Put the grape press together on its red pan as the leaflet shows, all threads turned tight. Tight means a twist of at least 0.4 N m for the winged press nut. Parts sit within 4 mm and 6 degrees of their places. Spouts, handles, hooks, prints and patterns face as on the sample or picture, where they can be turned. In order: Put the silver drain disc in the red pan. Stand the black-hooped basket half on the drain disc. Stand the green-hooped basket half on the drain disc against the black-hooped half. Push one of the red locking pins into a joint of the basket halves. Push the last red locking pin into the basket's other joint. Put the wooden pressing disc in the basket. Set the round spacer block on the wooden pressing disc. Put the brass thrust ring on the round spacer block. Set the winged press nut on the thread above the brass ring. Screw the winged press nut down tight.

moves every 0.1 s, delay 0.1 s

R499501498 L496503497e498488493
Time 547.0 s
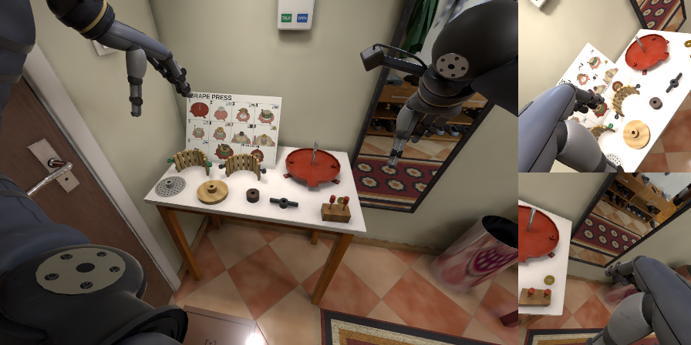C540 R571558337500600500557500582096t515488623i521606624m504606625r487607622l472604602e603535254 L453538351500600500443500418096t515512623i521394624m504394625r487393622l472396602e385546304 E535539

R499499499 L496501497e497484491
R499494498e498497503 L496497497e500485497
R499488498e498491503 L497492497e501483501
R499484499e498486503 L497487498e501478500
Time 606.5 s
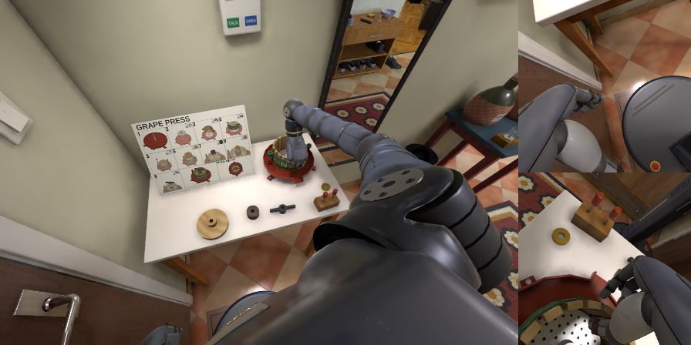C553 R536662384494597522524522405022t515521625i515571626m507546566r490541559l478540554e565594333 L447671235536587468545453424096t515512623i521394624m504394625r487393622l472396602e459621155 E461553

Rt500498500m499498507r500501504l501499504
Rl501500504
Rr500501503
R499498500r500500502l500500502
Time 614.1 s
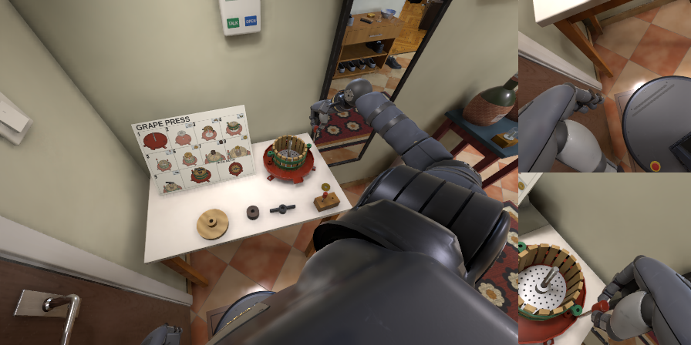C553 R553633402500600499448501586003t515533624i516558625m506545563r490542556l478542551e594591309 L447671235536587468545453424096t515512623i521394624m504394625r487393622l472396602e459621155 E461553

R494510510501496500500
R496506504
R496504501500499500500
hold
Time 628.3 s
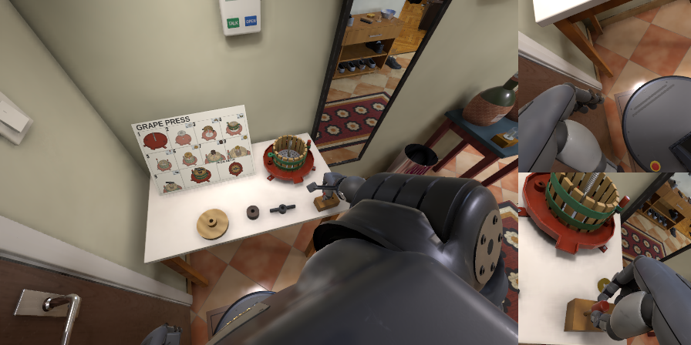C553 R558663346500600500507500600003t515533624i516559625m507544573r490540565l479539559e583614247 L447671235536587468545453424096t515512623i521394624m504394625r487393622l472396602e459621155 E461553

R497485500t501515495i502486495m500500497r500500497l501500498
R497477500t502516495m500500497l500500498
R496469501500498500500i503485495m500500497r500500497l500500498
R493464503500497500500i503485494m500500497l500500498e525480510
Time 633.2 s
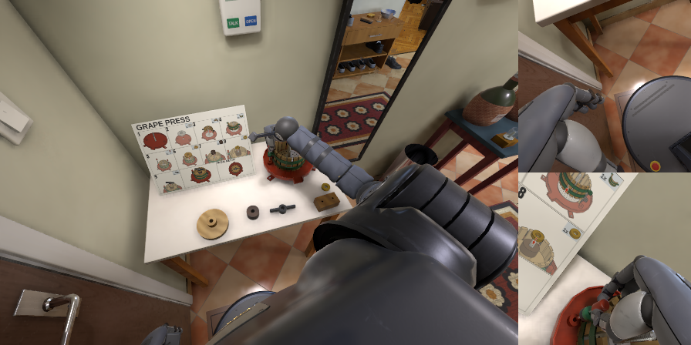C553 R509652395498600505475494597003t516534624i517559625m507545562r490543556l478542551e567614312 L447671235536587468545453424096t515512623i521394624m504394625r487393622l472396602e459621155 E461553

hold
hold
R498505500
R498507500
R498510500
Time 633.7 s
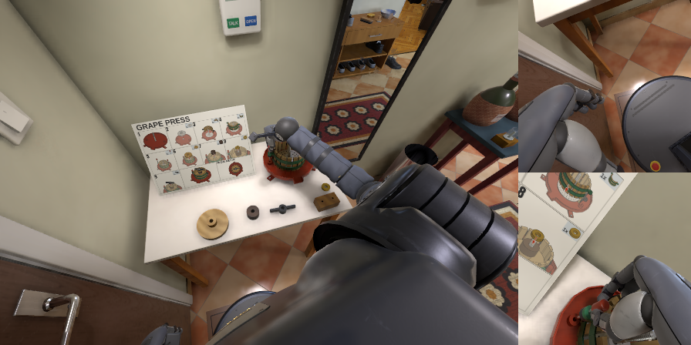C553 R509652395498600505475494597003t516534624i517559625m507545562r490543556l478542551e567614311 L447671235536587468545453424096t515512623i521394624m504394625r487393622l472396602e459621155 E461553

R498511500
R498511500
R498509500
R499506500
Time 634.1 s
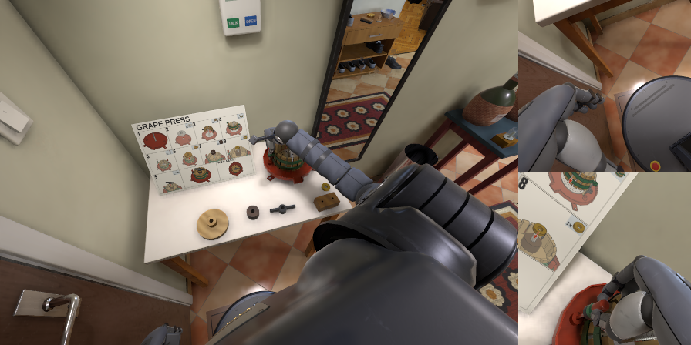C553 R509655395498600505475494597003t517534624i517559625m507545562r490543556l478542551e566615311 L447671235536587468545453424096t515512623i521394624m504394625r487393622l472396602e459621155 E461553

hold
hold
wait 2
R498502500t501511497i501487496
R498501500t500504499i500496499
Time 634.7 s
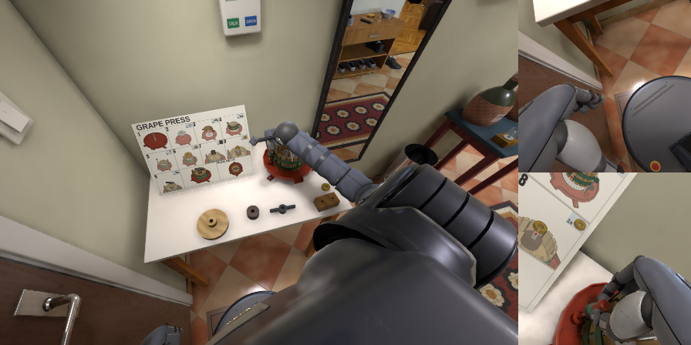C553 R509656395498600505475494597003t517534624i517559625m507545562r490543556l478542551e566616310 L447671235536587468545453424096t515512623i521394624m504394625r487393622l472396602e459621155 E461553

Rt500499500i500501500
R498500501t500498500i500502500
R498497501t500497500i500503500
R497492500t500496500i500504500
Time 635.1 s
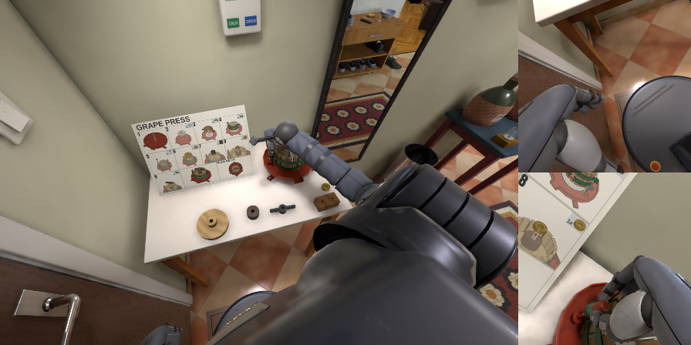C553 R509656395498600505475494597006t516532624i516561626m507545562r490543556l478542551e566615310 L447671235536587468545453424096t515512623i521394624m504394625r487393622l472396602e459621155 E461553

R495485496499498500500t500489500i500512500m500499505r500499504l500498504
R491482491499495501500t499481500i499519500m500499506l500499503
R481491480499491501500t499480500i499520500m499500506r500498507l501498505
R472504468498489502500m499500506r500500504l501499503
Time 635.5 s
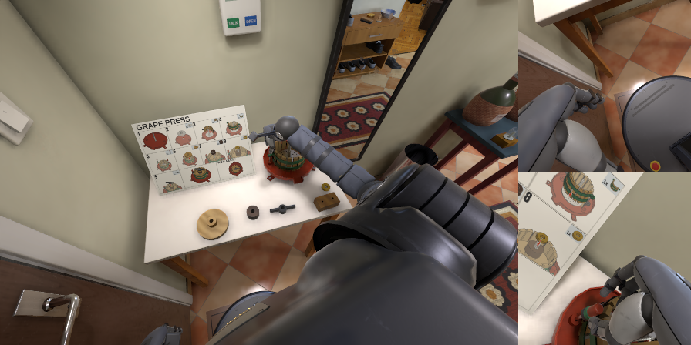C553 R508649393497600505472495596023t516520624i516574626m507544567r490542559l478540553e568614312 L447671235536587468545453424096t515512623i521394624m504394625r487393622l472396602e459621155 E461553

R467513462497488502500m500499505r500501503
R466515461498488502500i500502500m500499504r500500502l500500502
R466515461498488502500t500499500r500500502
R466516461497489501500l500500502
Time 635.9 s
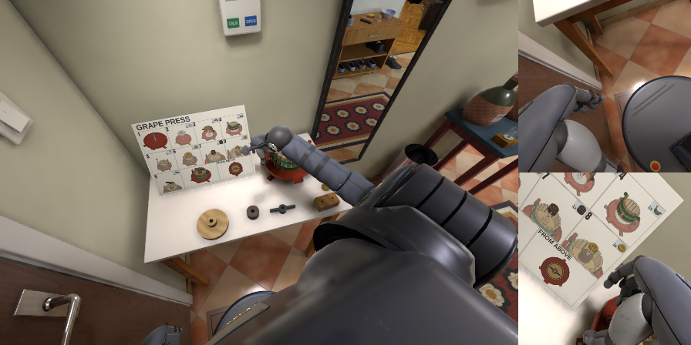C553 R495652378494600502455496589043t515507624i515586626m506543573r490541564l478539557e567617308 L447671235536587468545453424096t515512623i521394624m504394625r487393622l472396602e459621155 E461553

R466516461497489501500r500499501
R466515462497489501500r500499501l501500501
R467515462497489502500l501500501
R467515461498488502500
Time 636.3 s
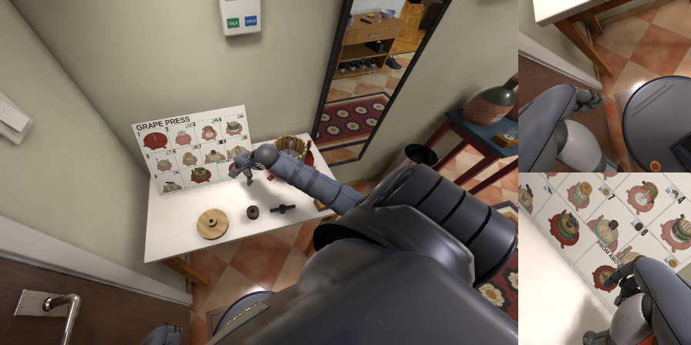C553 R481657361492600497441498581043t515507624i515587626m506543574r490540565l478539559e563621303 L447671235536587468545453424096t515512623i521394624m504394625r487393622l472396602e459621155 E461553

R467516461498488501500
R466515462497489501500
R466515463497489501500
R468515464497490501500
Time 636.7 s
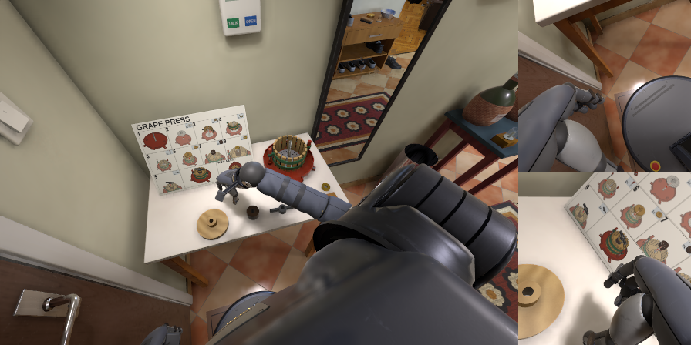C553 R467663344491599492428499569043t515507624i515587626m506543574r490540566l479539559e556625299 L447671235536587468545453424096t515512623i521394624m504394625r487393622l472396602e459621155 E461553

R473513469498491501500
R478511475498493501500
R485508483498495501500
R490505490499497501500
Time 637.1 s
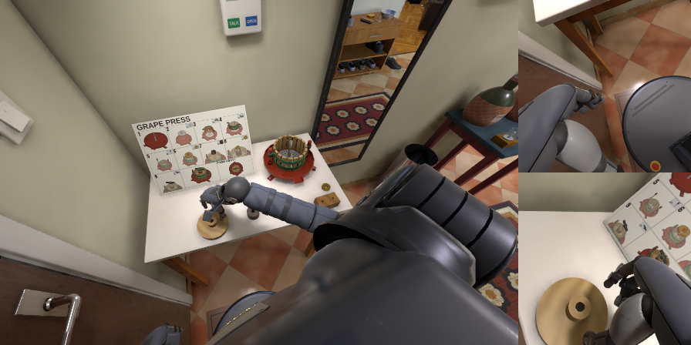C553 R455668329491599488418500558043t515507624i515587626m506543574r490540566l479539559e550629296 L447671235536587468545453424096t515512623i521394624m504394625r487393622l472396602e460621155 E461553

R496503496
hold
R501502501500500500500
hold
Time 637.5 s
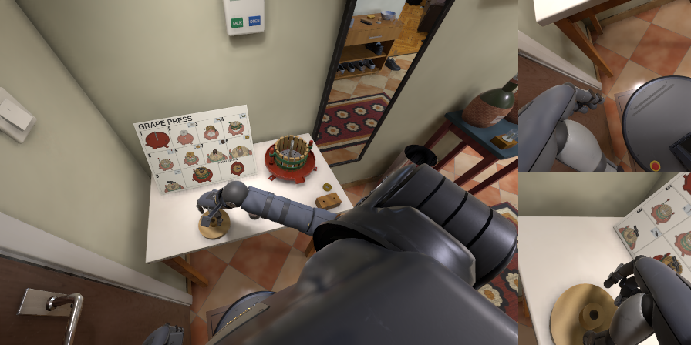C553 R456669327491599487417500556043t515507624i515587626m506543574r490540566l479539559e554629296 L450671235537587468545453424096t515512623i521394624m504394625r487393622l472396602e464621155 E461553

Rt500505500i500498499
R503505501i500497499
R502509500t500505500i500496500
R502515500t500504500i500494500
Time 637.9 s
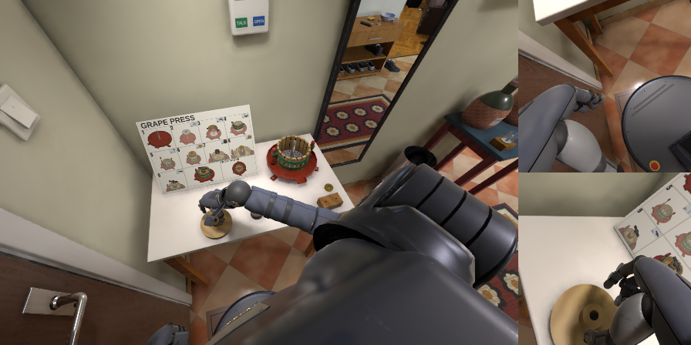C553 R459669328491599487417500556039t515510624i515585625m506543574r490540566l479539559e560628296 L453671236537587468544453424096t515512623i521394624m504394625r487393622l472396602e469621156 E461553

R502519501t500504500i500494500
R501517501t500503500i500495500
R499512500t500503500i500495500
R498507499t500504500i500495500
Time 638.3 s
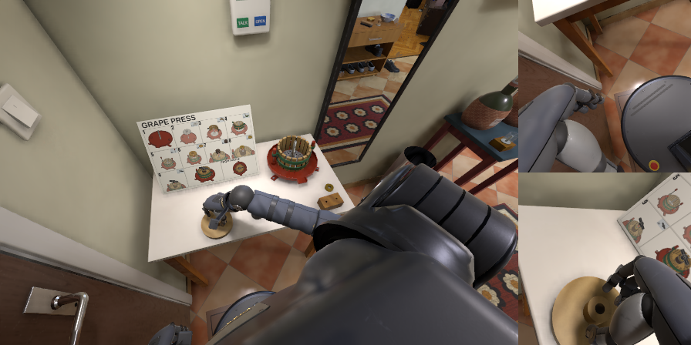C553 R461676328491599487417500556030t515515624i515577625m506543574r490540566l479539559e560628295 L455671236536587468545453424096t515512623i521394624m504394625r487393622l472396602e470620156 E461553

Rt500504500i500496500
Rt500504500i500496500
Rt500504500i500496500
Rt500504500i500496500
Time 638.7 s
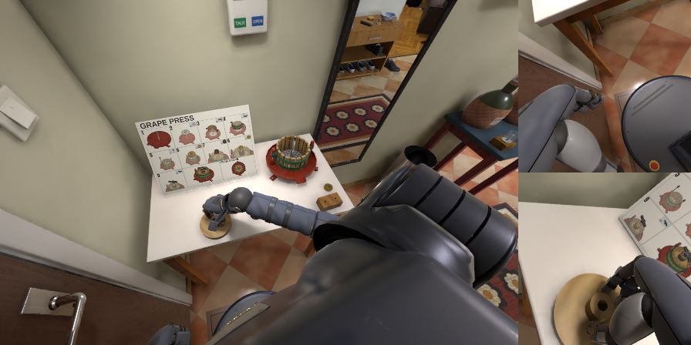C553 R459677328491599487417499556024t515519624i515573625m506543574r490540566l479539559e558629294 L453671236536587468545453424096t515512623i521394624m504394625r487393622l472396602e467621156 E461553

Rt500504500i500496500
Rt500504500i500501500
Ri500496499
Rt501512498i502487497m500500498r500500498l500500498
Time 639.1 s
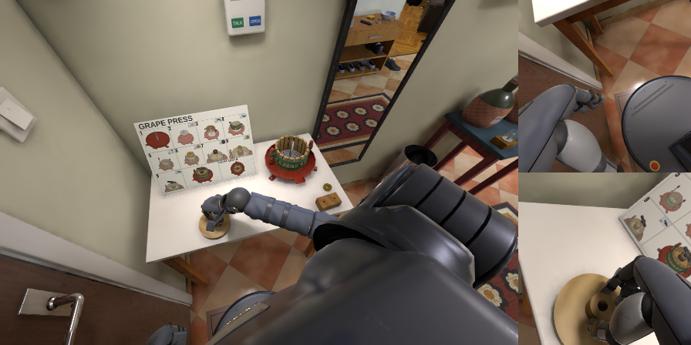C553 R457677327491599487417499556020t515522624i515571625m506543574r490540566l479539559e554629294 L451671235536587468545453424096t515512623i521394624m504394625r487393622l472396602e464621155 E461553

Rt502519495i503478494m500500497r500500497
R497501501t502521494i503478494m500500497r500500497l501500497
R498497500t502523493i503478493m500500497r500500497
R498490500i502478493m500500497r500500497l501501498
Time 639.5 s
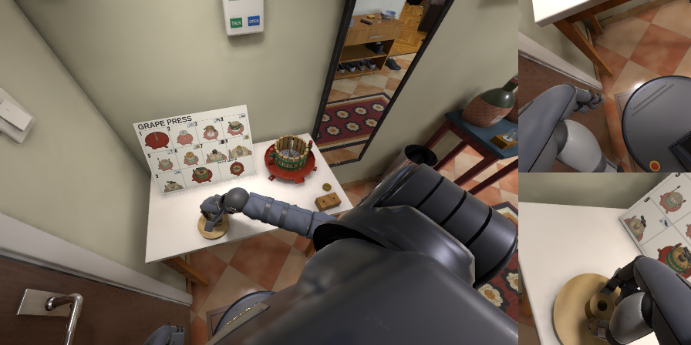C553 R455677328491599487417500556016t515524624i516568625m506543571r490540563l479539557e552629294 L449671235536587468545453424096t515512623i521394624m504394625r487393622l472396602e463621155 E461553

R499479500500503500500m500500497r500500497l500500498
R500470502500506500500m500500497r500500497l500500498
R509465510499510500500
R519463519499512499500m500500497r500501497l500501498
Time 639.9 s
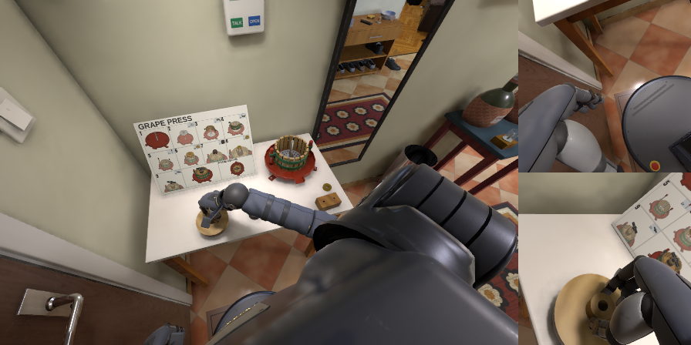C553 R456668328490599488420499560016t514525624i515568625m506543567r490540560l479540554e553629294 L450671235536587468545453424096t515512623i521394624m504394625r487393622l472396602e463621155 E461553

R529468527500513499500
R534475532500513500500
R538480535500512500500m500501498r500501499l500501499
R539482536500512500500
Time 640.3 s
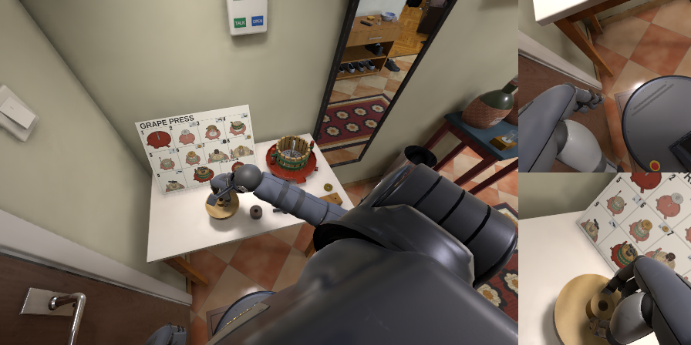C553 R470654339488599489433500574016t514525624i515568625m506543564r490541557l478541552e563626297 L452671235537587468545453424096t515512623i521394624m504394625r487393622l472396602e467621156 E461553

R540482536500512500500
R539483536500511500500m500501500r500501499
R538483536500511500500
R537483536500512499500
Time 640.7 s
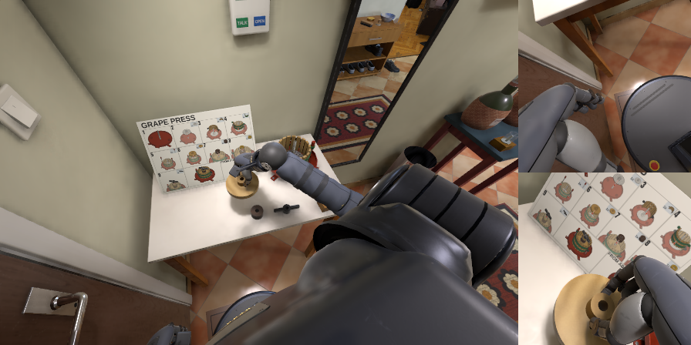C553 R488646354486599492446500584017t514525624i515568625m506545563r490542556l478541551e575621300 L454671236536587468545453424096t515512623i521394624m504394625r487393622l472396602e469620156 E461553

R535483536500512499500
R533484536500512499500
R531484535500512499500
R530484536501512499500
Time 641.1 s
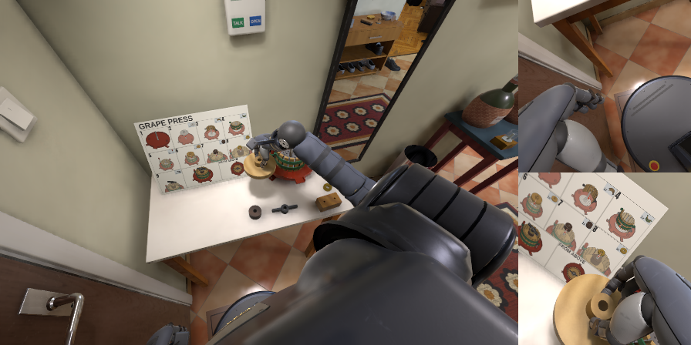C553 R501638369485599494462500593017t514525624i515568625m506545563r490542556l478541551e576616304 L451671235536588468545453424096t515512623i521394624m504394625r487393622l472396602e464621155 E461553

R528487536501512499500
R527491536500512499500
R530497535500512499500
R534503535500512499500e516489498
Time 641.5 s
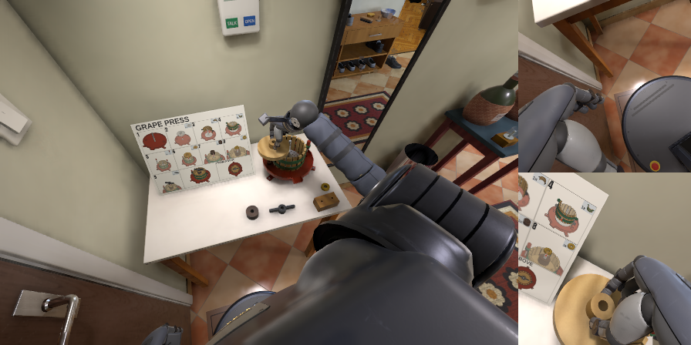C553 R514632385484599497480500598017t514525624i515568625m506545563r490542556l478541551e574612308 L447671235536587468545453424096t515512623i521394624m504394625r487393622l472396602e459621155 E461553

R533510531500511499500e513492497
R527513525500509500500e510496496
R517513516500506500500
R508509509500504500500
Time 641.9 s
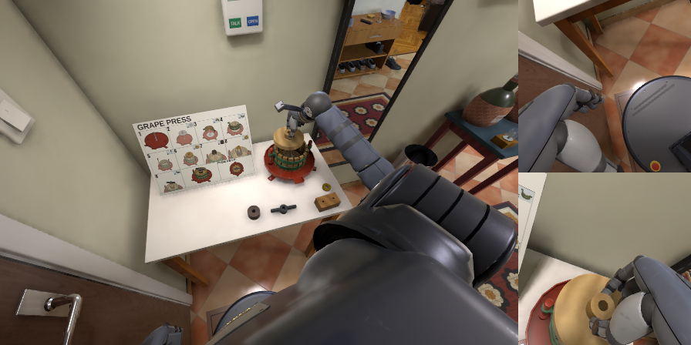C553 R529635398484599499496500600017t514525624i515568625m506545563r490542556l478541551e577609310 L448671235536587468545453424096t515512623i521394624m504394625r487393622l472396602e461621155 E461553

R500504504
hold
R495501500500500499500
hold
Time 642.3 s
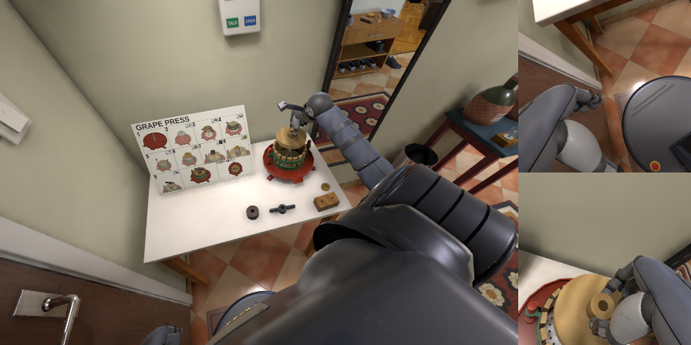C553 R531637401484599500499500600017t514525624i515568625m506545563r490542556l478541551e576609311 L447671235536587468545453424096t515512623i521394624m504394625r487393622l472396602e459621155 E461553

hold
R499505500501500500500
R497508499
R496511499
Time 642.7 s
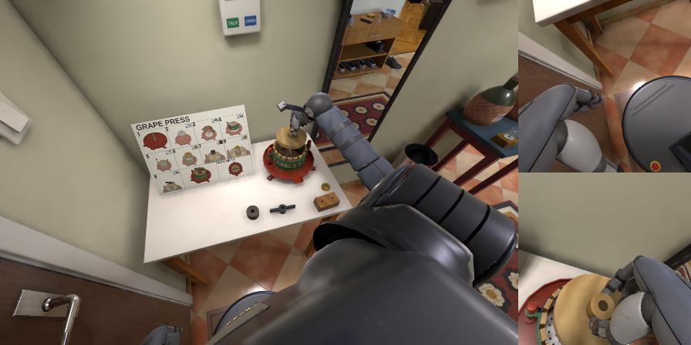C553 R530637401484599501499499600017t514525624i515568625m506545563r490542556l478541551e575610310 L447671235536587468545453424096t515512623i521394624m504394625r487393622l472396602e459621155 E461553

R497512500
R498515500
R498519500
R498525500
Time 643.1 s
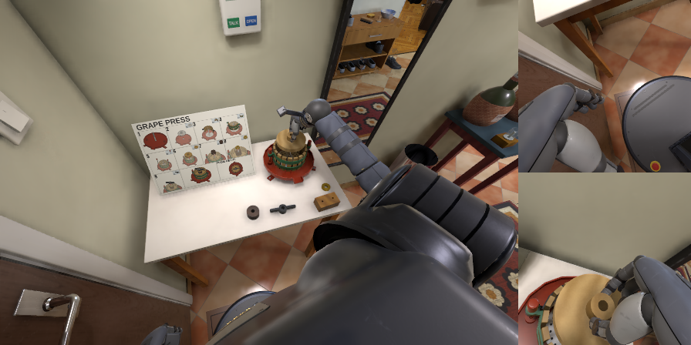C553 R530643401484599501499499600017t514525624i515568625m506545563r490542556l478541551e574612308 L447671235536587468545453424096t515512623i521394624m504394625r487393622l472396602e459621155 E461553

R498530500
R498533500
R498532500
R498526500
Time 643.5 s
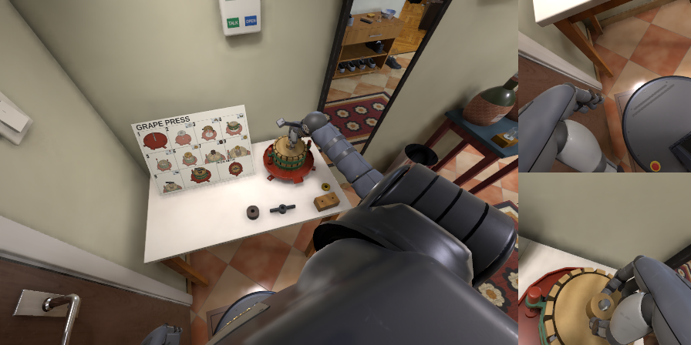C553 R530654401484599501499499600017t514525624i515568625m506545563r490542556l478541551e572615306 L447671235536587468545453424096t515512623i521394624m504394625r487393622l472396602e459621155 E461553

R498519499501500500500
R498513500
R498509500
hold
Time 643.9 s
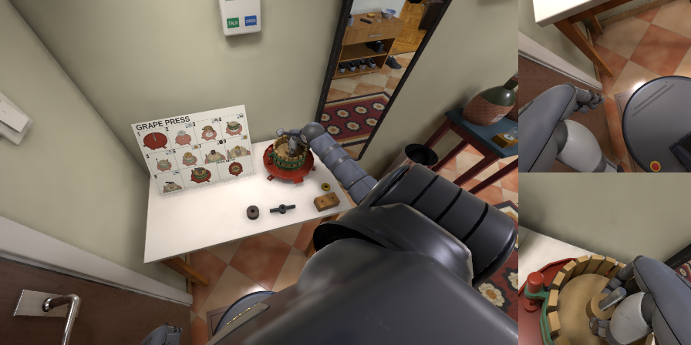C553 R531662401484599502499498600017t514525624i515568625m506545563r490542556l478541551e570617303 L447671235536587468545453424096t515512623i521394624m504394625r487393622l472396602e459621155 E461553

hold
R498502499t503517496i503483495
R498501499t501506499i501494499
R498500500t500499500i500501500
R498499500t500498500i500502500
R497496500t500497500i500503500
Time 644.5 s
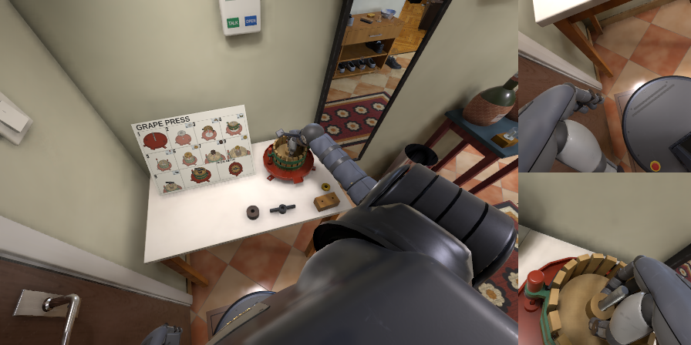C553 R531663401484599502499498600019t515523624i515569625m506545563r490542556l478541551e570617303 L447671235536587468545453424096t515512623i521394624m504394625r487393622l472396602e459621155 E461553

R497490499t500496500i500503500
R498481500t500489500i500511500m500499505r500500503l500499501
R498473500t500482500i500518500m500500506r500499504l501498506
R497463500499497500500t500482500i500518500m500500506r500498507
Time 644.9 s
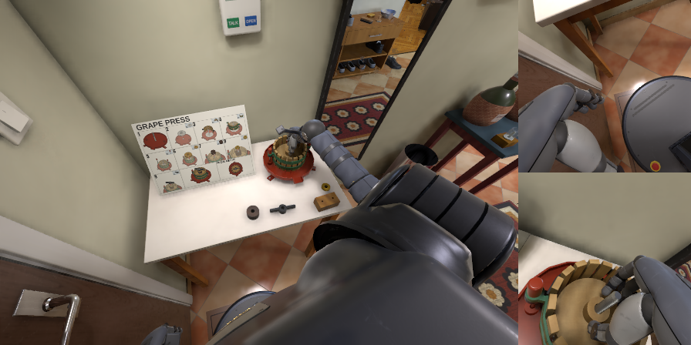C553 R531657401484599502500498600027t514518624i515575625m506545564r490542557l478541552e571616304 L447671235536587468545453424096t515512623i521394624m504394625r487393622l472396602e459621155 E461553

R495459497499494500500m500500505r500500504l500500502
R487472482499491500500m500499505r500500503l500500502
R477492466499488501500t501499500r500500502
R472509458499488501500
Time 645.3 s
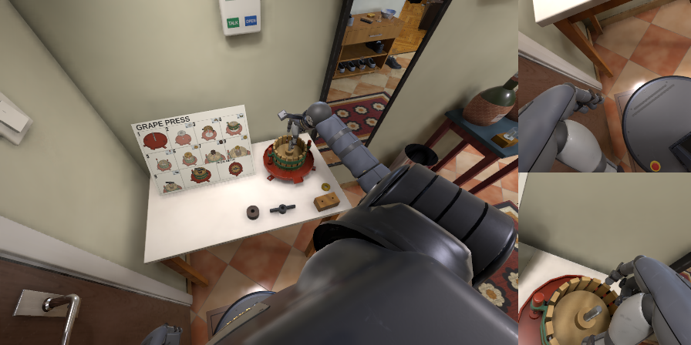C553 R529642398484599500492498600054t514500624i515593625m506544572r490541563l478540557e576611307 L447671235536587468545453424096t515512623i521394624m504394625r487393622l472396602e459621155 E461553

R471518457499490501500r500500502l500500502
R471524457499491501500
R471526458499491500500r500499501
R471526458498491500500
